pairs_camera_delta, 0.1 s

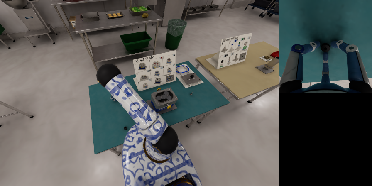R -190 60 933, 0 58 82, -35 76 -54, 35, tips 0 -26 147, 22 13 147, -22 13 146. Base. Head -20 54. Camera 809, 0 -58 -81

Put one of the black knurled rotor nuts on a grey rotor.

position x=+0 y=+1 z=+1 rotation rx=+0.1 ry=-0.1 rz=+0.1 grip=-8 thumb thumb_x=+0 thumb_y=+5 thumb_z=+0 index index_x=-4 index_y=-3 index_z=+0 middle middle_x=+4 middle_y=-3 middle_z=+0 | base forward=+0 left=+0 turn_left=+0.0
